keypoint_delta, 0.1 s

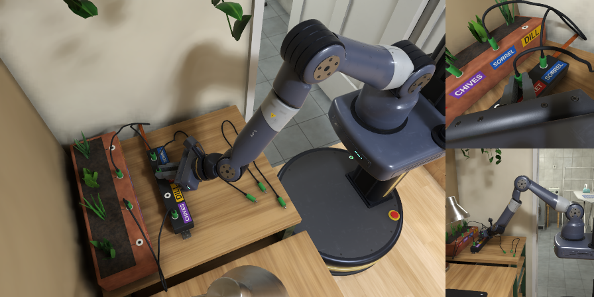R -174 843 489, -88 44 16, 19 1 98, 12. Base. Camera 906, 0 83 56, 100 0 0

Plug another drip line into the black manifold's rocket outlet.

R501510501503502511499502487 B500500500
